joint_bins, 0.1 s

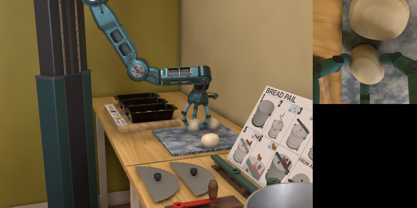R joints -30 23 69 43 -95 99, 386 267 46, -14 -3 -99, 45 -89 -4, 59, tips 0 -37 153, 33 19 153, -32 19 153. Torso joints 745. Base. Camera 1064 -1164 529, -51 83 -24, 86 52 -1

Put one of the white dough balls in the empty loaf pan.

128 128 128 128 128 128 73 128 130 127 127 128 128 128 128 128 128 128 128 128
